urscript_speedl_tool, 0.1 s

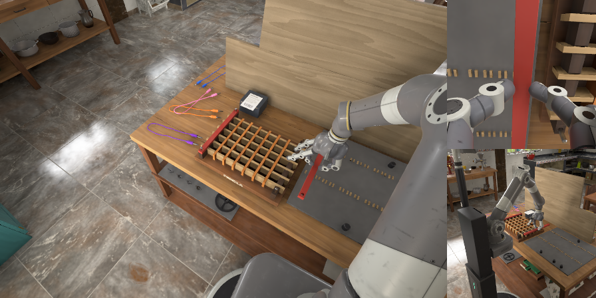R 372 738 465, -2 100 2, -84 -3 55, 16, tips 0 -20 175, 30 105 172, 0 19 177, -30 97 176. Base. Camera 871, 0 81 59, 100 0 0

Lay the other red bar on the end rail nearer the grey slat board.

speedl(in_tool([0.051, 0.177, 0.009, 0.00, 0.00, 0.00]), a=5)
rq_move(252)
set_thumb([0.000, 0.000, 0.000])
set_index([0.000, 0.000, 0.000])
set_middle([0.000, 0.000, 0.000])
set_ring([0.000, 0.000, 0.000])
set_base([0.000, 0.000, 0.00])
